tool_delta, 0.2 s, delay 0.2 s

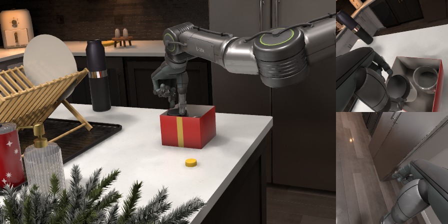R 1149 296 1815, 0 100 0, -34 0 94, 114, tips 18 -13 147, 25 124 148, 5 125 149, -15 125 145, -33 123 122. L 2 362 1307, 0 100 0, 35 0 -94, 41, tips 18 -15 148, 18 -96 149, 7 -52 88, -12 -48 78, -26 -46 71. Camera 479, -2 28 96, 100 7 0

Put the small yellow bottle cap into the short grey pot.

R500500500500500500500 L490551477500500500499t500500500i500500500m500500499r500500500l501500500
